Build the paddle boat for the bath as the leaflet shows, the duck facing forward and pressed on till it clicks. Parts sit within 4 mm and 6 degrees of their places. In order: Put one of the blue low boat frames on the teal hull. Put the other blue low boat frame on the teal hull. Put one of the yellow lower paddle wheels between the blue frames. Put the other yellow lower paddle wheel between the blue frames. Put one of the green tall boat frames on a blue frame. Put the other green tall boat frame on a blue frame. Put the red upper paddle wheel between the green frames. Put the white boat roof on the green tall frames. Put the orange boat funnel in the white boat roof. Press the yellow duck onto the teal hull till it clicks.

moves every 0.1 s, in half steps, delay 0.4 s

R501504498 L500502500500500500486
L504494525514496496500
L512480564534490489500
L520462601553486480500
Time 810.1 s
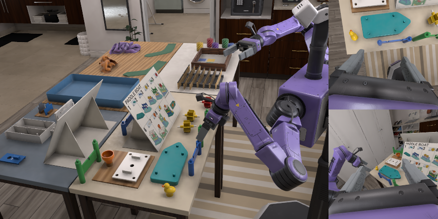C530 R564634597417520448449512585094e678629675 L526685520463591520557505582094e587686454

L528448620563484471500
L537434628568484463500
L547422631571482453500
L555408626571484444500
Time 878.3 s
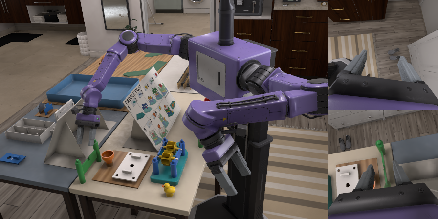C530 R396705539483583446405500530038e447624633 L540659418546582466442499419080e597612448

R497560494
R500540500
R500522500
hold
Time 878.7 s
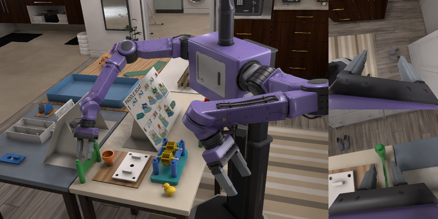C530 R395717531483583447405500530037e445632622 L540659418546582466442499419080e597612448

hold
R500502500500502500464
hold
R499502502500500500500
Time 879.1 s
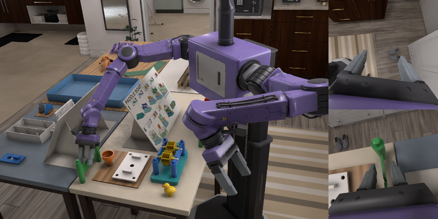C530 R395724531483583447405500530037e446638619 L540659418546582466442499419080e597612448

hold
hold
hold
R500486500
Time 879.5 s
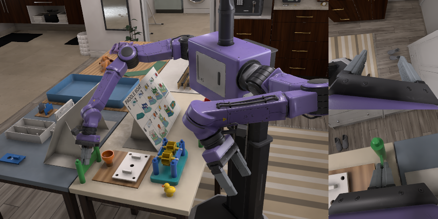C530 R395724530483583447405500531006e446638619 L540659418546582466442499419080e597612448

R501464498
R505428499e500438516
R516402500e501418526
R534384501e506402533
R555380501
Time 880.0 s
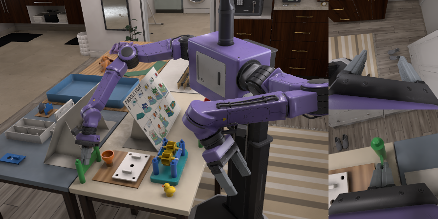C530 R395724531483583447405500531005e446637619 L540659418546582466442499419080e597612448

R582392501501498498500
R604410500
R624436502
R633456500
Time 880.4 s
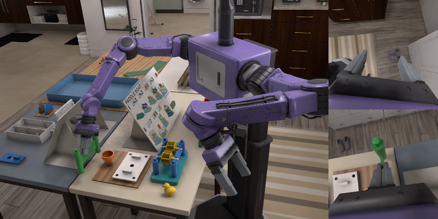C530 R397708530482583447405500531005e446625623 L540659418546582466442499419080e597612448

R642476501501498498500
R645488500
R647498501
R647506501
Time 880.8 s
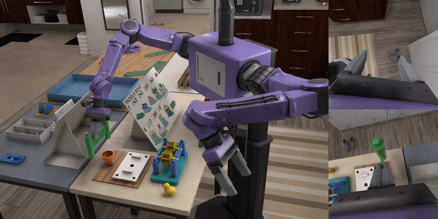C530 R414690530483583447405500530005e450608630 L540659418546582466442499418080e597612448

R647512501500498500500
R641518503
R624524502
R603530501501498498500
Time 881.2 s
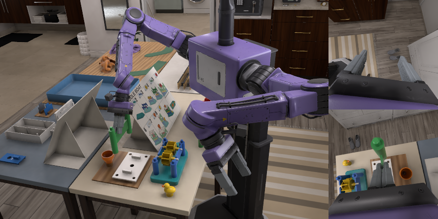C530 R440686530483583447405500530005e456595629 L540659418546582466442499418080e597612448

R569534500
R541532501
R519522499
hold
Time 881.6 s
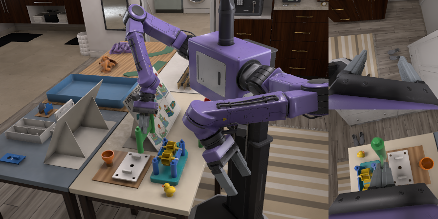C530 R465688531483583447404500529005e457592624 L540659418546582466442499419080e597612448

hold
hold
R499504502
R501508503
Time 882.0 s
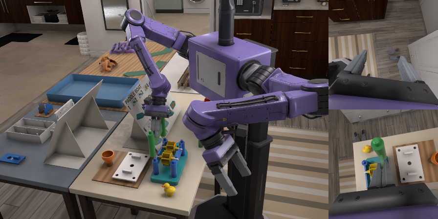C530 R475693530484583447404500528005e455596619 L540659418546582466442499419080e597612448

R502512504
R507514504
R507514504499500502500
R505514503
R502514501
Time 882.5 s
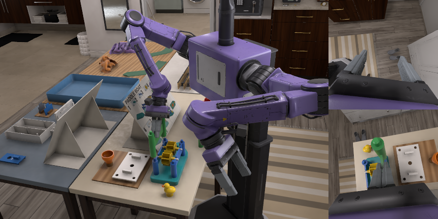C530 R475694531484583447404500528005e455597618 L540659418546582466442499419080e597612448

R500516500
R500514500
R500514500
R502514501
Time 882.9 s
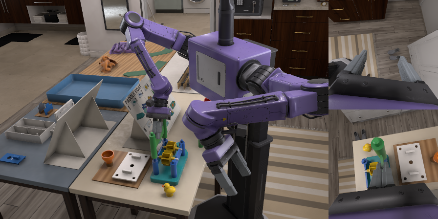C530 R476696531484583446404500528005e454598618 L540659418546582466442499419080e597612448

R501514503
R499514502
R499514502
R500514500
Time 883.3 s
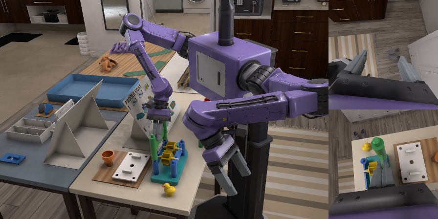C530 R476698531484583446404499528005e453600617 L540659418546582466442499419080e597612448

hold
hold
hold
R500504500
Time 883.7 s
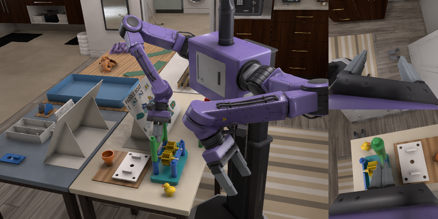C530 R476700531484583446404500528005e452602616 L540659418546582466442499419080e597612448

R500504500500500500517
hold
R500502500
hold
hold
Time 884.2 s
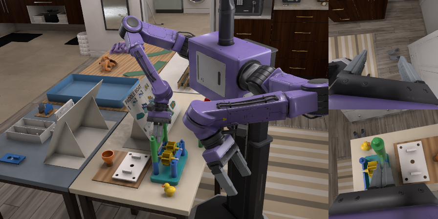C530 R476701531484583446404500528005e452602616 L540659418546582466442499419080e597612448

hold
R499490502
R499472502e518462513
R500444500
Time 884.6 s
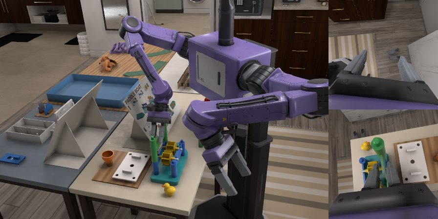C530 R476701531484583446404499528022e452602616 L540659418546582466442499419080e597612448

R503420499500500500540
R503398499500500500540
R502388501500500500538
R502396501
R500412500
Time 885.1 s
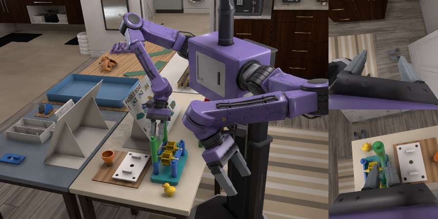C530 R476696531484583446404499528022e454598618 L539659418546582466442499419080e597612448

R501438498
R501460498
R500482500
R498494499
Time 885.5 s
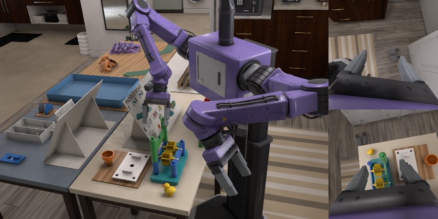C530 R476676531483583446404499529081e463585627 L540659418546582466442499419080e597612448

hold
hold
hold
hold
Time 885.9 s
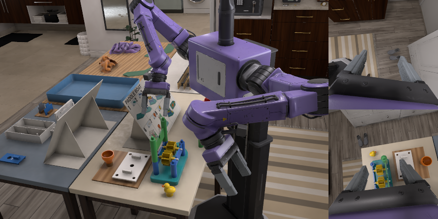C530 R476667531484583446404499529081e467582632 L540659418546582466442499419080e597612448

hold
B494500497
B482500492
B469500485
B458501480
L509496508 B449501475
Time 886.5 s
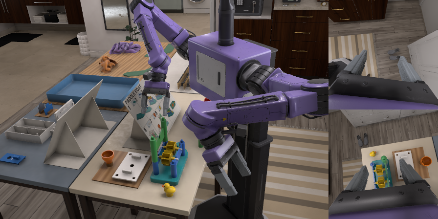C530 R476666531484583446404499529081e467582632 L540659418546582466442499419080e597612448

B442501472
R502502501 B437502470
L498504499 B435502468
R502502501 B436502471
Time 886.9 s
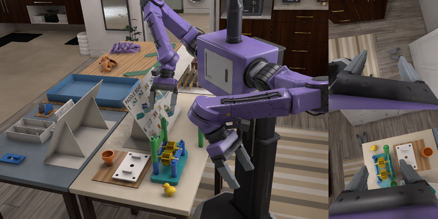C530 R486667542481583447406500533081e479582641 L544659426545582464438500421080e602612453

B439502473
B445501475
B454501479
B464501483
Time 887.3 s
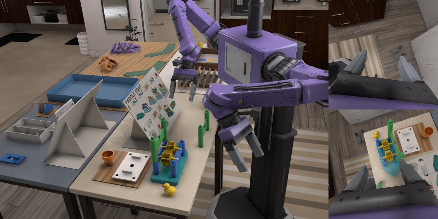C530 R507666562476583449409500541081e508582661 L555659442541582460431499427080e614612462

R494506494 L494506494 B476500488
R493506496 B489500496
L495506497
hold
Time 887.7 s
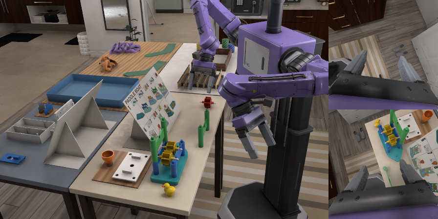C530 R527666577472583451412499548081e535582676 L565659453538582457426499433080e626612470

hold
hold
hold
hold
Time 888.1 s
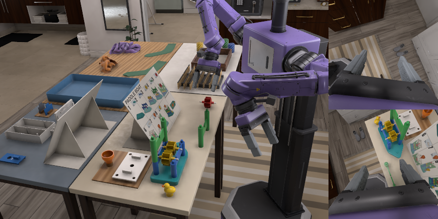C530 R530666579472583451413499549081e543582680 L567659455537582457425499433080e630612471

hold
hold
R500518507500498500500
R504536516501496498500
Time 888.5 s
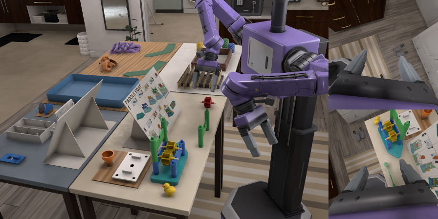C530 R530666579472583451413499549081e543582679 L567659455537582457425499433080e630612471

R508568530503492499500
R508594542504486498500
R510618552506480497500
R510626554507478495500
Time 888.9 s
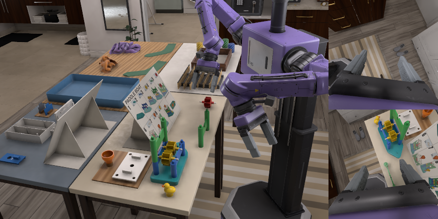C530 R530668580472583451413499548081e543582680 L567659455537582457425499433080e630612471

R512618551506480497500
R512600544504484498500
R508574530503490499500
R505552519503494499500
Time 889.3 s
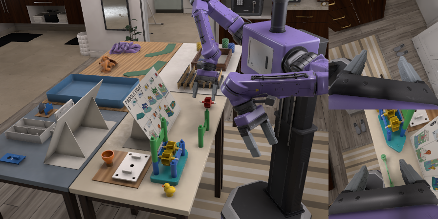C530 R531685587478585451408500540081e538588681 L567659455537582457425499433080e630613471

R502530508
hold
hold
hold
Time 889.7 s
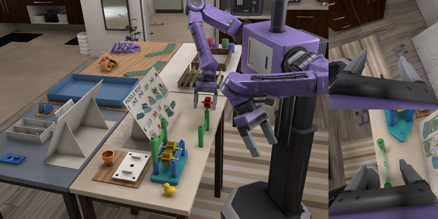C530 R533702595484586452405500531081e531599683 L567659455537582457425499433080e630613471

hold
hold
R503502499
hold
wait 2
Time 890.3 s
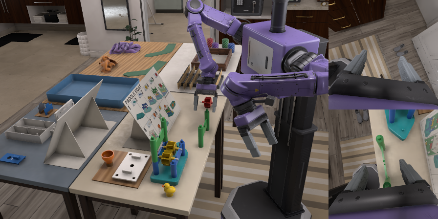C530 R533704595485587452405500530081e530602683 L567659455537582457425499433080e630612471

R496514484500500500460
R489528466500500500460
R482554446500500500476
R479574440
R486584453
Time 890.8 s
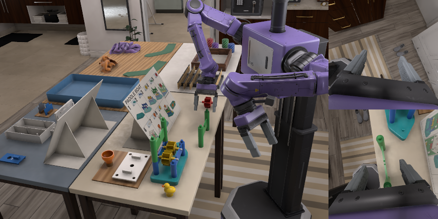C530 R533704595485587452405500530081e530602683 L567659455537582457425499433080e630612471

R492580474
R498562492
R500544500
hold
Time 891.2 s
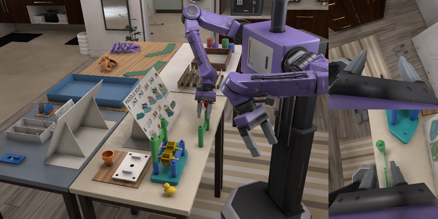C530 R531712587485587453405500530036e524609674 L567659455537582457425499434080e630612471

hold
R500504500
R500504500500500500464
hold
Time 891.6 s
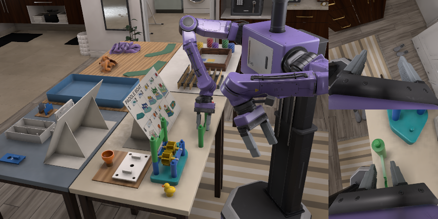C530 R530724584485587452405500530036e520620669 L567659455537582457425499434080e630612471

hold
hold
hold
hold
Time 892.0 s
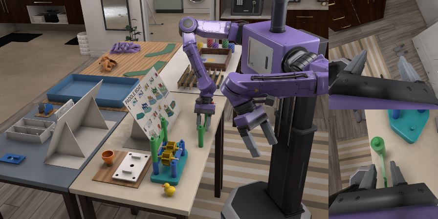C530 R530725584485587452405500530036e520622669 L567659455537582457425499433080e630612471

R500484500
R499460497
R492424486
R485400470
R469392445e539378456
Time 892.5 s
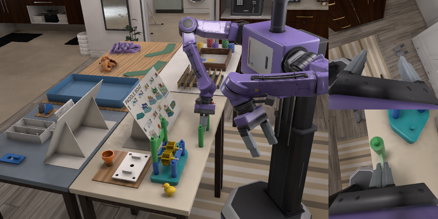C530 R530725584485587452405500530005e520622669 L567659455537582457425499433080e630612471

R453400420e544386431
R440416396e539416416
R432434381500498500500e521464420
R428452376
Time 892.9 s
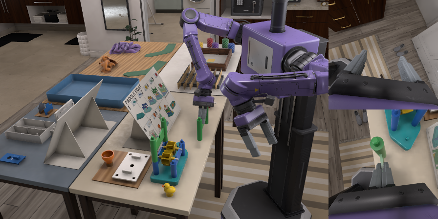C530 R528710581485586452405500530005e522611669 L567659455538582457425499433080e630612471

R427466375
R425476374
R425484374
R432494385
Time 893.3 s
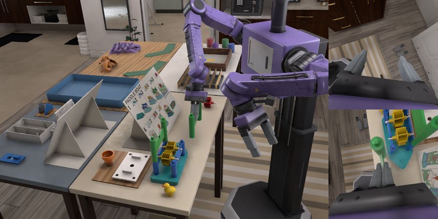C530 R517695562485587453404500529005e528596655 L567659455537582457425499433080e630612471

R441508402497500501500
R460520433
R475528463
R487522486
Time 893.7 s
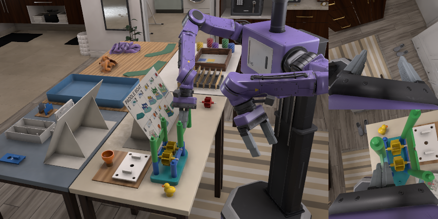C530 R503690539486587453404500529005e526606641 L567659455537582457425499434080e630612471

hold
hold
hold
hold
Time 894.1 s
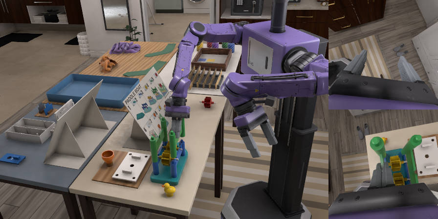C530 R496693526486587452404500528005e527618629 L567659455537582457425499434080e630612471

R500508500
R500512500
R501516498
R498516499
R500516500
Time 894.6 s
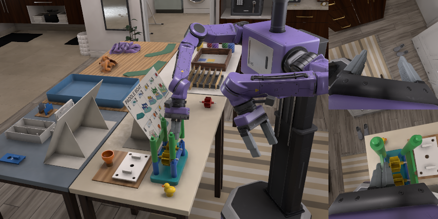C530 R496694526486586452404500529005e527619628 L567659455537582457425499433080e630612471

R500514500
R500514500
R500514500
R500514500
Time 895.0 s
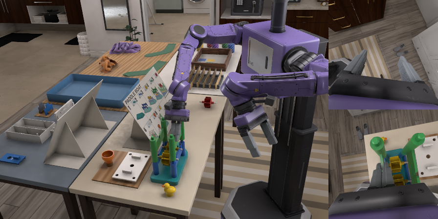C530 R495697526486586452404500529005e527620627 L567659455537582457425499433080e630612471

R500512500
R499512502
R499512502
R499514502
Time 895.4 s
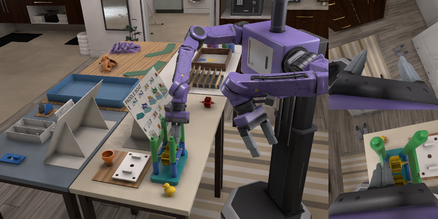C530 R495699526486586452404500529005e527622627 L567659455537582457425499433080e630612471

R500512500
hold
hold
hold
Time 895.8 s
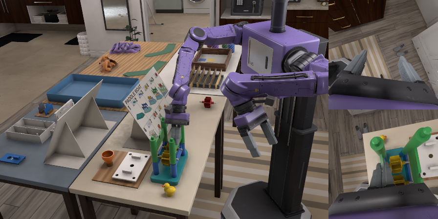C530 R495701526486586452404500529005e527623627 L567659455537582457425499433080e630612471

R500504500
R500504500500500500517
hold
R500502500
hold
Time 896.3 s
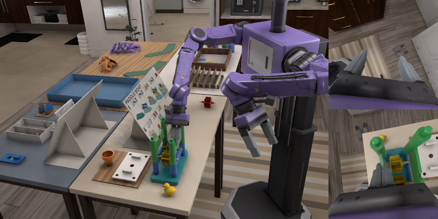C530 R495701526485586452404500529005e527624626 L567659455537582457425499433080e630612471

hold
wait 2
R500486500
R502468501500500500540
R502436504500500500540
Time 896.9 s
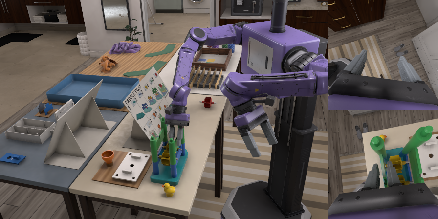C530 R495701526485586452404500529022e527624626 L567659455537582457425499433080e630612471

R505410507500500500540e505434519
R510384515500500500522
R516374521
R520370525
R520372525
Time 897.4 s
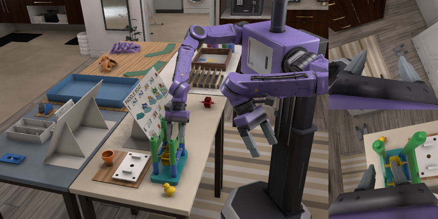C530 R495696526485586452404500529058e527620628 L567659455538582457425499433080e630612471

R518386524
R516404521
R513434517
R507458511
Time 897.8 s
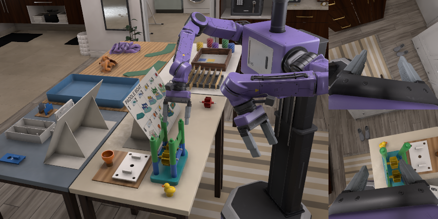C530 R498673529485586452404500529080e528606634 L567659455538582457425499433080e630612471

R506482506
hold
hold
R500502500
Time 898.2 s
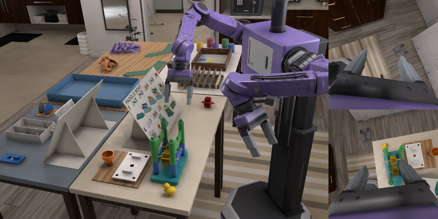C530 R501655533485586452404500529080e531597640 L567659455538582457425499433080e630612471

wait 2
B500500494
B500500482
B500500468
R497502505 L495500504 B500500457
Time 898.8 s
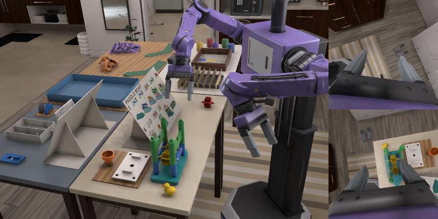C530 R501652534485586452404500529080e531596641 L567659455537582457425499433080e630612471

R496502507 L494500506 B500500447
B500500438
R500502504 B500500430
L499502502 B500500425
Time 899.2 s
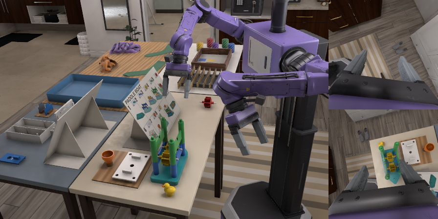C530 R497652541482587453406500535080e533596645 L558659459535582455421499438080e623613471

R501502503 B500500423
B500500422
B500500423
B500500427
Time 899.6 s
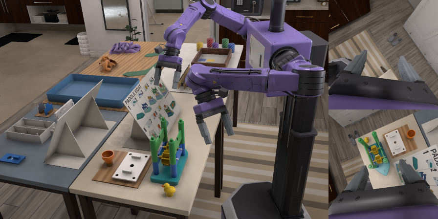C530 R487652568474587457415500552080e541596661 L530659475525582449411499454080e599612474

B500500434
B500500441
B500500450
B500500462
